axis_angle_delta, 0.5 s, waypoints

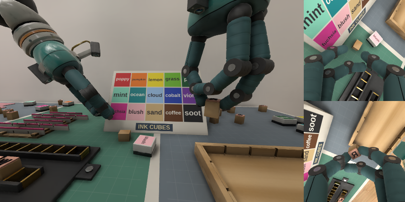R 345 -60 100, 0 1 -100, -87 -49 0, 0, tips 0 -14 145, 12 15 146, -12 -11 127. L 393 125 60, 11 -59 -80, -81 -51 27, 7, tips 0 21 146, 12 -20 147, -12 13 126. Base. Camera 183 9 126, 98 9 -19, 9 -100 0

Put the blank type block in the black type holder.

right position: 0.0 0.0 0.0; thumb: 0.0 0.9 -0.4; index: 0.0 -0.9 -0.3; middle: 0.0 -0.2 0.0
left position: -0.7 -0.2 -1.0; rotation: -0.20 -0.09 -0.98 7.2; gripper: 0.6; thumb: 0.0 0.0 0.0; index: 0.0 0.1 0.0; middle: 0.0 0.0 0.0
